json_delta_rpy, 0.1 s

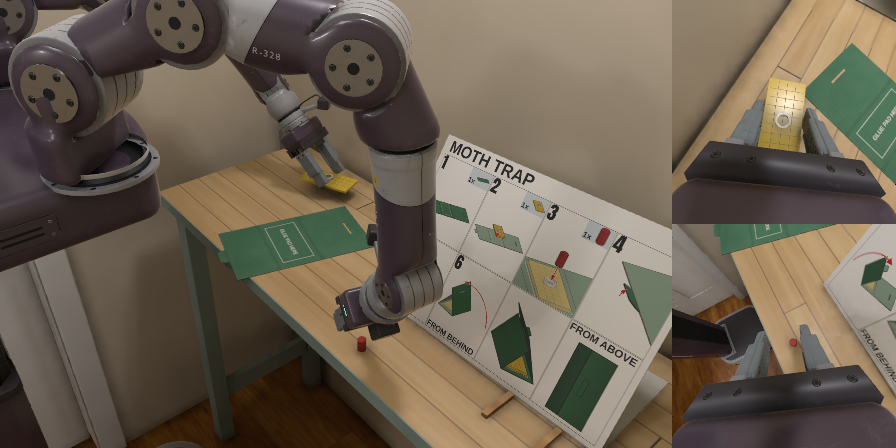R 336 -326 76, 18 61 -77, 95 -30 -2, 44. L 602 85 50, 23 -60 -76, -94 -34 -1, 55. Base. Camera -108 -844 695, 51 66 -55, 78 -62 -1

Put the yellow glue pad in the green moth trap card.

{"left": {"position": {"x": -19.9, "y": -11.2, "z": 2.2}, "rotation": {"roll": 0.4, "pitch": 0.3, "yaw": -3.9}, "grip": 0.50}}
